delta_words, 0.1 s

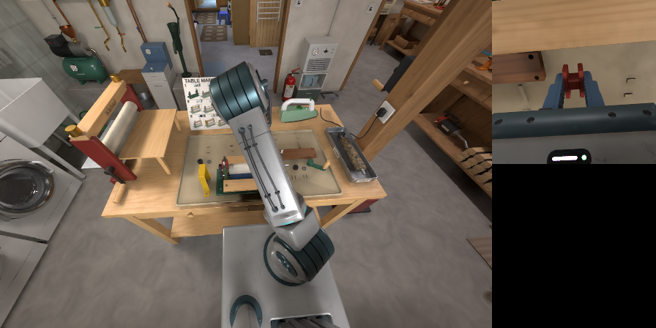R 50 630 568, 0 100 1, -100 0 -8, 25. Base. Camera 741, 0 81 59, 100 0 0

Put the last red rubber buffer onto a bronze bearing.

R right 23 up 41 near 27 tipaway 0 close 25 B500500500
